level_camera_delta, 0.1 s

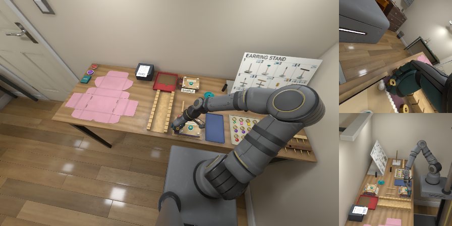R 49 666 284, 0 100 0, -98 0 -20, 13, tips 12 26 105, 18 53 105, 3 51 105. Base. Head 9 60. Camera 709, 0 86 50, 100 0 0

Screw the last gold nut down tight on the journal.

R501500500500516500487t503515496i499490497m501495498 B500500500
